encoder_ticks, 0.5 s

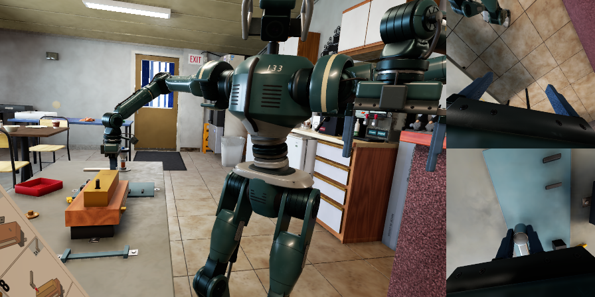R joints 64 98 -98 101 88 -58 42, 273 -540 65, -2 1 -100, 62 78 0, 26. L joints 7 101 3 122 104 -92 32, 327 392 302, 0 0 -100, 0 100 0, 110. Torso joints 456. Base. Camera 843 443 373, -78 -60 -17, -61 79 7
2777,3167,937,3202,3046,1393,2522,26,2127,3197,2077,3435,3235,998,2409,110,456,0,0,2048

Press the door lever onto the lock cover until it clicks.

2889,3180,1042,3310,3052,1177,2615,0,2125,3198,2078,3434,3236,999,2408,110,456,0,0,2048
